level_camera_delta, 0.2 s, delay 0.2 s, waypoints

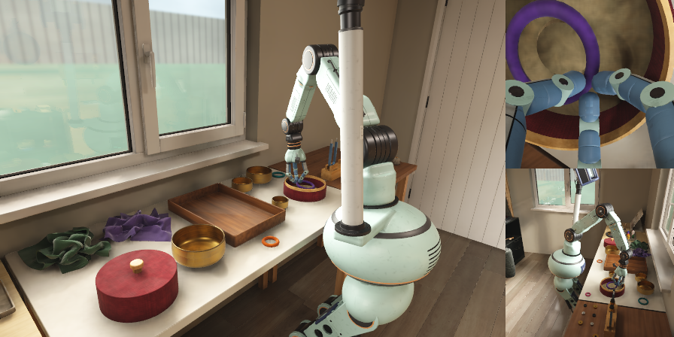R 214 529 1379, 14 99 -9, -85 16 50, 8, tips 0 -13 146, 10 5 146, -11 6 146. Base. Camera 586, 1 33 95, 100 -2 0

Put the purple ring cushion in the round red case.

R500520500500500500492t500502500i499498499m501498499 B500500500
